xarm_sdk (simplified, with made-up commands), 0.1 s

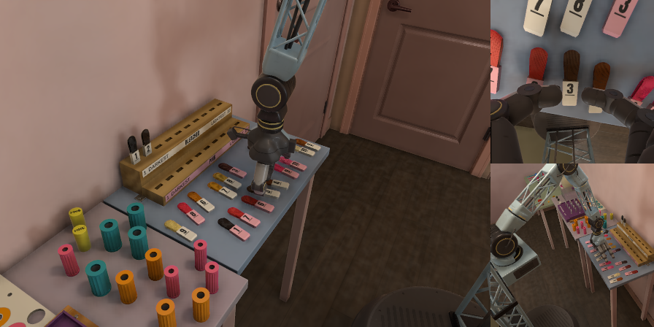R 648 -58 833, 0 -4 -100, -11 -99 4, 22, tips 0 -24 158, 30 125 157, 0 21 161, -30 125 157. Camera 582 703 1464, 13 -79 -60, -98 -19 5
arm.set_servo_cartesian([648.1, -57.8, 832.8, 177.8, 0.0, -6.5])
arm.set_gripper_position(124)
arm.move_thumb(0.0, -24.1, 157.7)
arm.move_index(30.3, 124.8, 156.8)
arm.move_middle(0.0, 21.4, 160.6)
arm.move_ring(-30.3, 124.5, 157.0)

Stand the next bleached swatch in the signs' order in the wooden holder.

arm.set_servo_cartesian([648.6, -56.8, 825.7, 177.8, -0.1, -6.5])
arm.move_thumb(0.0, -24.0, 157.8)
arm.move_index(30.3, 124.2, 157.4)
arm.move_middle(0.0, 20.8, 160.4)
arm.move_ring(-30.3, 124.2, 157.3)
